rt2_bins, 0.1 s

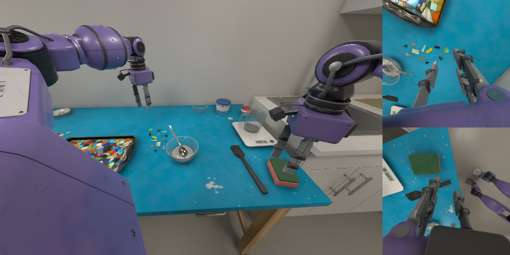R 560 19 156, 0 -1 -100, -96 -29 0, 40. L 490 644 168, 0 0 -100, 14 99 0, 45. Camera 191 59 439, 61 55 -57, 67 -74 0

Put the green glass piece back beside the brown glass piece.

0 128 128 128 128 128 128 175 128 128 128 128 128 128 165
